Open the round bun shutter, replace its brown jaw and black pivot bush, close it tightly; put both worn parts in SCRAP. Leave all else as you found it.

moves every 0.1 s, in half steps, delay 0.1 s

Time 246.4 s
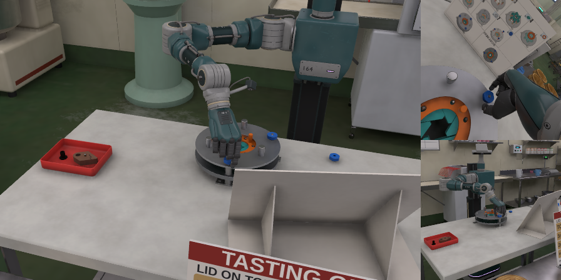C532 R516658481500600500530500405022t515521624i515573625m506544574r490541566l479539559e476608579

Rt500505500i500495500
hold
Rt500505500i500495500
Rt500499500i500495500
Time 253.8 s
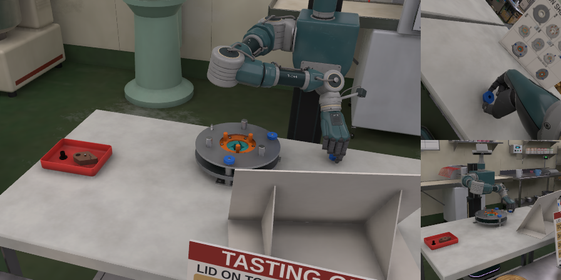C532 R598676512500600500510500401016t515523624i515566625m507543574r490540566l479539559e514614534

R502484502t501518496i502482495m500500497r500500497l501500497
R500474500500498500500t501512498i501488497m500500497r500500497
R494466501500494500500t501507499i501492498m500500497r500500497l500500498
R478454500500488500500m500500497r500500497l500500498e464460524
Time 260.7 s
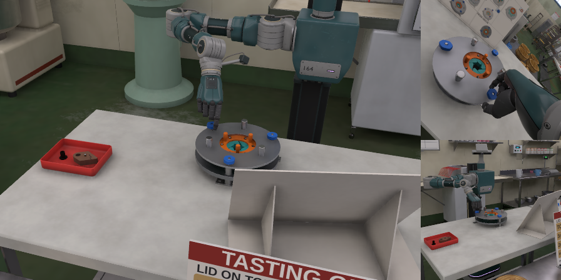C532 R505657530500600499499499400024t516524624i516582626m506544570r490542561l478541555e474611630

R494502450i500487499r500500502
R548500447i500496500m500500501r500500502
R572498472i500499500l501500501
R554498521t505505500m500500501r500499501
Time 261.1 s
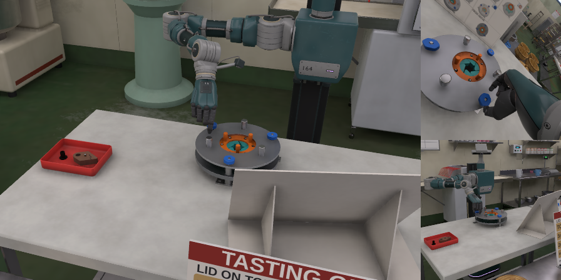C532 R504657523500600501498501400028t508514624i515571625m506543573r490542563l478541557e473612624

R513498553t508512500r500499501
R459500556t503505500r500499501l500499501
R432500530t501501500m500500501r500499501
R448502480t499499500r500499501
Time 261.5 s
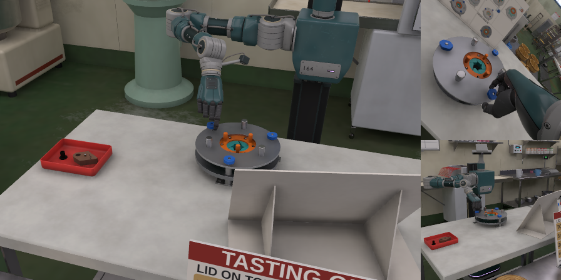C532 R505657530500600499499499400024t516523624i516581626m506543573r490541564l478540558e474611630

R491502449i499487499r500499501l500500501
R546498448i500495500r500500501
R573498474i500499500
R556498521t505505500i500501500l501499501
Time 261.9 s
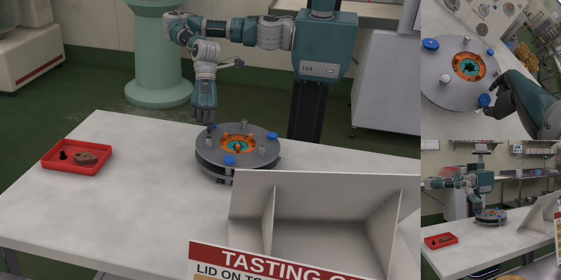C532 R504658523500600501498501400027t508514624i515570625m506543574r490540566l478540559e473612624

R513498553t508512500
R459498556t503505499
R432498530t500501500
R448502480
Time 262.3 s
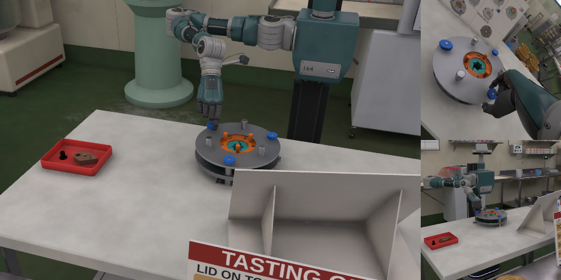C532 R507657530500600500499500400021t516523624i516577626m506543574r490540566l479539560e474611630

R493502448t499499500i499487499
R548500447i500495500
R573498474i500499500
R554498521t505505500
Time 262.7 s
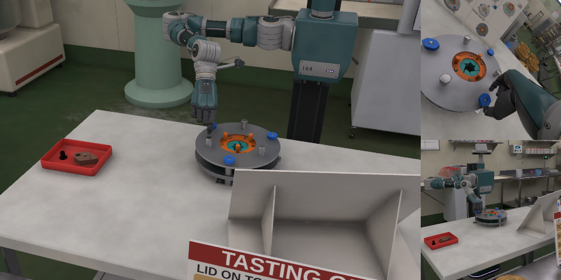C532 R504658523500600501498501400027t508514624i515571625m506543574r490540566l479539560e473612624

R513498553t508512500
R459500556t503505500
R432498530t501501500
R448502480
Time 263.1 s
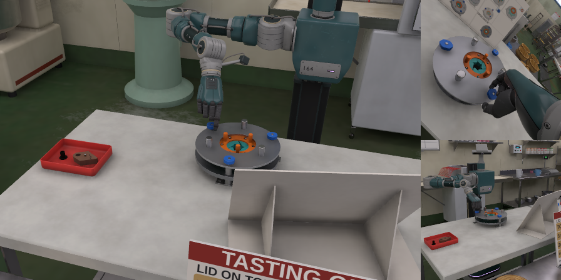C532 R505657530500600499499499400024t516523624i516581626m506543574r490540566l479539560e474610630

R493502448t499499500i500487499
R548500447i500496500
R573498474i500499500
R554498521t505505500
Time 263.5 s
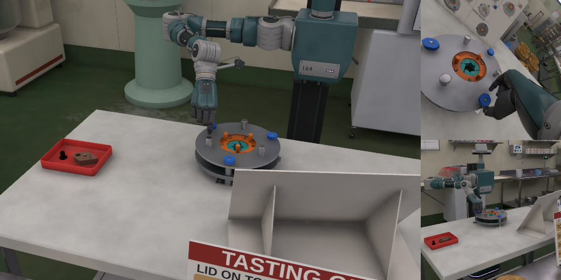C532 R502658524500600501498501400024t510517625i515571625m506543574r490540566l479539560e473612624

R513498553t508512500
R459498556t503505500
R432498530t500501500
R448502480
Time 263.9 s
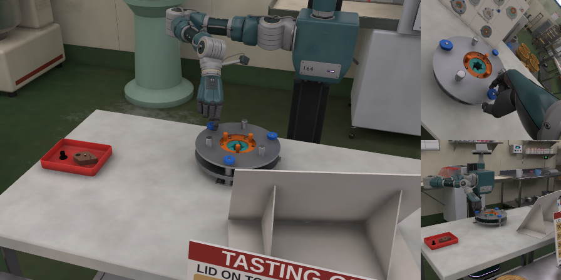C532 R507657530500600500499500400021t516523625i516576626m506543574r490540566l479539560e474610630

R491502449i499487499
R548500447i500495499
R576498469i500499500
R563498489i500501500
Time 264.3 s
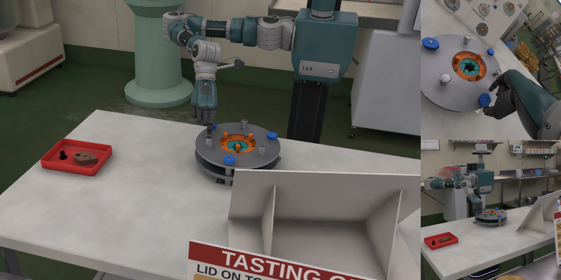C532 R504658523500600501498501400027t508514625i515570625m506543574r490540566l479539560e473612624

R531498493t509512499
Rt503506499
Rt500501500
hold
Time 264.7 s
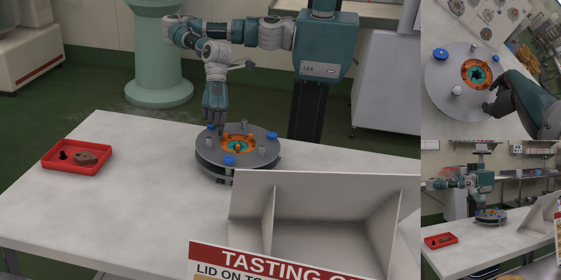C532 R510658521500600500498500400019t516523624i515571625m506543574r490540566l479539560e472613619

hold
R498498535
R484498564
R453498561
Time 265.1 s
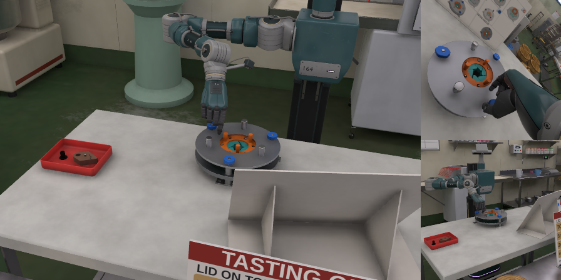C532 R509658526500600500498500400019t515523625i515571625m506543574r490540566l479539560e472613621

R434500527
R448502478
R491502449i500486499
R548500447i500495500
